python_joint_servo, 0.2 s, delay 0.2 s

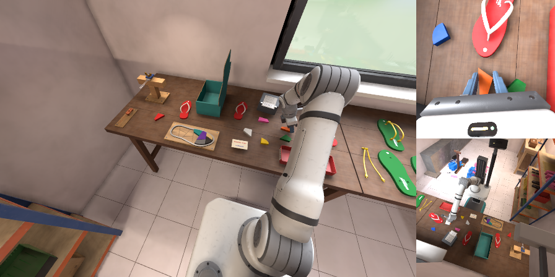R joints 4 49 88 -39 44 105, 685 -137 24, 8 -44 -89, -98 -18 0, 33. Torso joints 442. Base. Camera -5 171 685, 58 17 -80, 28 -96 0
arm.servo_j([0.063, 0.855, 1.530, -0.685, 0.763, 1.834])
arm.gripper.move(0.033)
torso.move(0.442)
base.move(0.000, 0.000, 0.000)

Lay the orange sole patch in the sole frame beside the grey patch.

arm.servo_j([0.063, 0.849, 1.530, -0.681, 0.768, 1.829])
arm.gripper.move(0.028)
